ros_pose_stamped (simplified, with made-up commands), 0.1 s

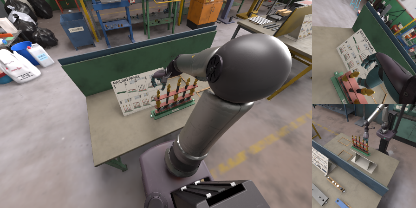R 471 -38 328, 0 -1 -100, 81 59 0, 38, tips 15 20 125, 23 74 126, 6 73 125, -10 41 66, -22 39 60. Base. Head -18 55. Camera 10 131 843, 54 -18 -82, -31 -95 0
pose: {position: {x: 0.4706, y: -0.0382, z: 0.3282}, orientation: {x: 0.454, y: 0.891, z: -0.002, w: 0.003}}
gripper: {position: 0.0385}
thumb: {thumb_x: 0.0149, thumb_y: 0.0202, thumb_z: 0.1246}
index: {index_x: 0.0233, index_y: 0.0738, index_z: 0.1258}
middle: {middle_x: 0.0060, middle_y: 0.0734, middle_z: 0.1251}
ring: {ring_x: -0.0100, ring_y: 0.0405, ring_z: 0.0660}
little: {little_x: -0.0216, little_y: 0.0393, little_z: 0.0596}
base: {forward: 0.0000, left: 0.0000, turn_left: 0.000}
head: {pan: -0.316, tilt: 0.960}

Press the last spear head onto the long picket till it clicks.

pose: {position: {x: 0.4693, y: -0.0382, z: 0.3207}, orientation: {x: 0.453, y: 0.891, z: -0.002, w: 0.003}}
middle: {middle_x: 0.0060, middle_y: 0.0736, middle_z: 0.1251}
ring: {ring_x: -0.0100, ring_y: 0.0406, ring_z: 0.0662}
little: {little_x: -0.0214, little_y: 0.0393, little_z: 0.0596}
base: {forward: 0.0002, left: 0.0001, turn_left: 0.000}
